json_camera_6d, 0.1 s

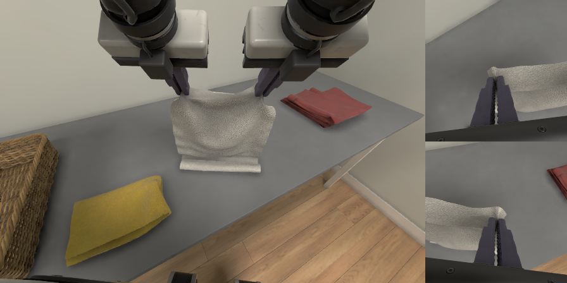R 108 -113 330, 2 9 100, 100 0 -2, 5. L -68 -120 343, 2 10 99, 100 4 -3, 5. Base. Head 6 46. Camera 1235, 0 -70 -72
{"right": {"position": [0.108, -0.113, 0.330], "rotation": [0.006, -0.996, 0.094, 1.000, 0.004, -0.016], "gripper": 0.005}, "left": {"position": [-0.068, -0.120, 0.343], "rotation": [0.042, -0.994, 0.098, 0.999, 0.040, -0.025], "gripper": 0.005}, "base": [0.000, 0.000, 0.000], "head": [0.099, 0.799]}

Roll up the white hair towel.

{"right": {"position": [0.109, -0.109, 0.321], "rotation": [0.006, -0.993, 0.120, 1.000, 0.004, -0.016], "gripper": 0.007}, "left": {"position": [-0.067, -0.117, 0.334], "rotation": [0.035, -0.992, 0.124, 0.999, 0.033, -0.020], "gripper": 0.007}, "base": [0.000, 0.000, 0.000], "head": [0.098, 0.799]}
